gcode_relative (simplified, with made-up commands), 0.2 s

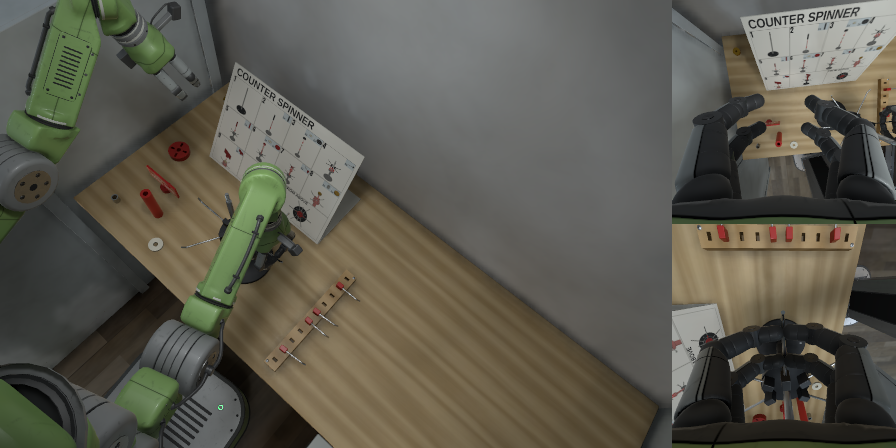R 485 -134 1008, -9 -6 -99, -99 12 8, 0, tips 18 -7 130, 18 7 130, -18 7 130, -18 -7 130. L 624 179 1236, 33 -9 -94, -26 -97 0, 44, tips 18 30 147, 18 -30 146, -18 -30 146, -18 30 146. Base. Camera 224 -389 1938, 40 17 -90, 54 -84 8

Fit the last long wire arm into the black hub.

T1 G91 G1 X-2.1 Y4.2 Z0.3 A0.1 B0.2 C0.0 S0.4
T1 M100 (thumb) 0.5 -1.0 0.5
T1 M100 (index) 0.0 2.4 2.0
T1 M100 (middle) 0.0 2.6 2.0
T1 M100 (ring) 0.0 -2.8 2.0
T2 G91 G1 X0.0 Y0.0 Z0.0 A0.0 B0.0 C0.0 S44.5
